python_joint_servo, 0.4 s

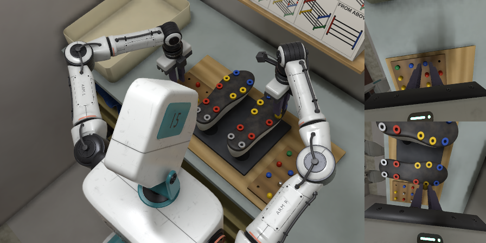R joints 109 6 -95 56 108 -99 -36, 546 -39 211, -1 0 -100, 100 -6 -1, 16. L joints 107 57 -113 88 100 -81 -65, 500 365 64, 0 0 -100, 100 -6 0, 25. Torso joints 293. Base. Camera -129 -357 1344, 34 40 -85, 66 -75 -8
right.servo_j([1.908, 0.109, -1.653, 0.978, 1.880, -1.722, -0.627])
right.gripper.move(0.016)
left.servo_j([1.867, 0.992, -1.978, 1.539, 1.740, -1.418, -1.130])
left.gripper.move(0.025)
torso.move(0.293)
base.move(0.000, 0.000, 0.000)

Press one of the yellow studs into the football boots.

right.servo_j([1.886, 0.115, -1.658, 0.995, 1.862, -1.696, -0.621])
right.gripper.move(0.000)
left.servo_j([1.867, 0.993, -1.978, 1.538, 1.740, -1.418, -1.130])
